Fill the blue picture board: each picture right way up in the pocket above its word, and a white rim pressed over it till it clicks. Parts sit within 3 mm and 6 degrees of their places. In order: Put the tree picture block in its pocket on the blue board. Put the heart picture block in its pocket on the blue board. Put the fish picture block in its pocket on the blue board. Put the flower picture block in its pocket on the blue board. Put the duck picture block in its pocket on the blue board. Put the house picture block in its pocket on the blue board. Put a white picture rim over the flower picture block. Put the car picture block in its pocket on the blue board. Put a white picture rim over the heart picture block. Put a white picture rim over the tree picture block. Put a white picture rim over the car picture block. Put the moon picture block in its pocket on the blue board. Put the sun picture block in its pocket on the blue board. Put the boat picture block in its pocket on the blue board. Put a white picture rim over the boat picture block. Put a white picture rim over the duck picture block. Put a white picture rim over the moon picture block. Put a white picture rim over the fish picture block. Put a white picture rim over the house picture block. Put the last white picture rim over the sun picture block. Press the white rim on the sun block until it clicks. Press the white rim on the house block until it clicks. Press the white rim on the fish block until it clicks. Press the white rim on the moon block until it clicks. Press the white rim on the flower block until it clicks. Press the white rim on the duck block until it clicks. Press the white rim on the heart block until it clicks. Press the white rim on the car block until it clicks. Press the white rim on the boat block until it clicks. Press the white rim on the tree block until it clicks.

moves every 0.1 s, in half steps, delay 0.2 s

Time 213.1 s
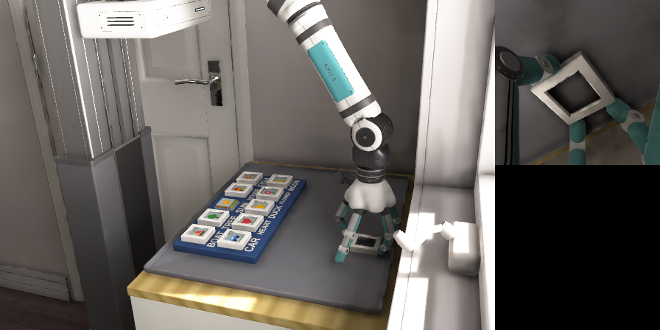C522 R554647496500600500592500462063t500461647i611464631m522532647r477532646l390464632e500505529

R497478500t500505499i494502505m498495499
R492466503i494502505l505502503
R480458512
R459456525i498500501l504502503
R435458538r501497499l504501503
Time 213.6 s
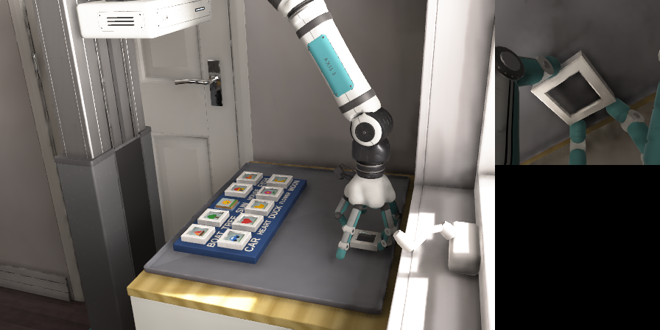C522 R554642496500600500592500462062t500461647i603467638m523532647r477532646l396466637e500496529

R413466552
R396474561501498501500i499501501l503501502
R386486568i497501502m499496499
R385494569501498501500
R385500569i499500500
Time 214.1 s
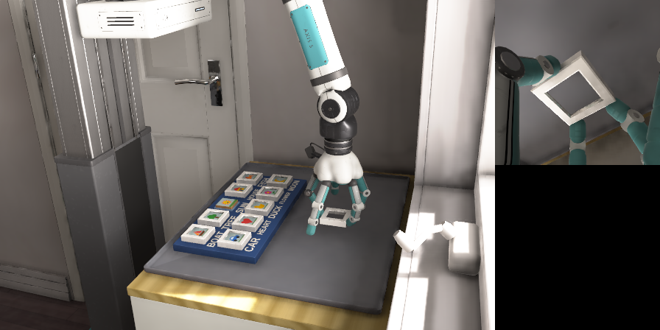C522 R533633509500600500593500463062t500461647i601467639m523531647r477532646l401468640e499475530

R386500568503498503500i499500500
R385500566500498503500
R385500566500498500500
R386502568
R389504568500498500500
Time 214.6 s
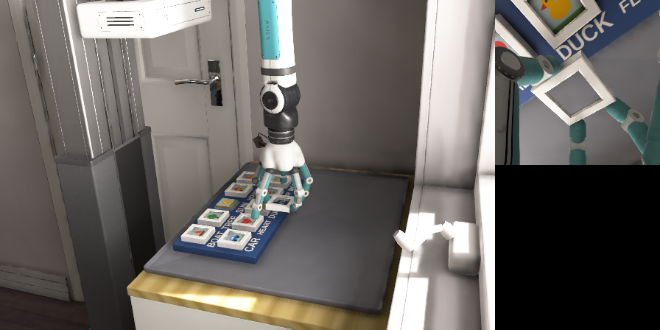C522 R503633527499600500593501464062t500461647i598468640m523531647r477532646l402468640e498469530

R399510561
R413516552
R438516535r500496500
R463512520
R483506509
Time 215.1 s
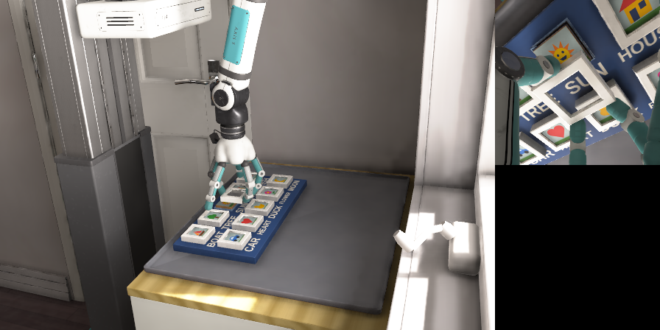C522 R477636543500600500594500465062t500461647i598468640m523531647r477532646l402468640e499476530

hold
hold
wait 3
R499500499
hold
hold
